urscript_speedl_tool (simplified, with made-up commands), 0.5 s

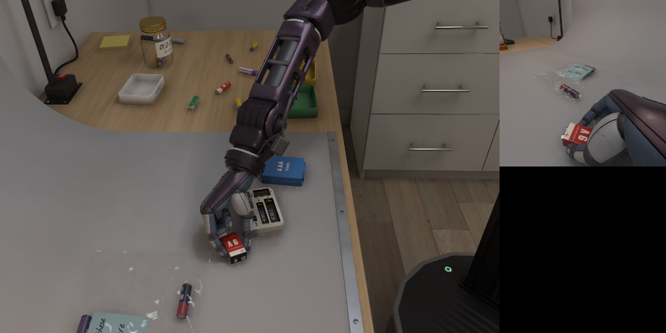R -43 534 479, 23 78 -58, -93 0 -37, 11, tips 13 22 104, 13 56 105, 5 37 59, -8 34 52, -17 33 48. Camera 547, -2 62 78, 100 4 0

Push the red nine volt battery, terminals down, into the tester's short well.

speedl(in_tool([0.003, 0.000, -0.005, 0.00, 0.00, 0.00]), a=5)
rq_move(255)
set_thumb([0.002, 0.000, 0.000])
set_index([0.000, 0.000, 0.000])
set_middle([0.000, 0.000, -0.006])
set_ring([0.000, 0.000, -0.005])
set_little([-0.001, 0.000, -0.006])
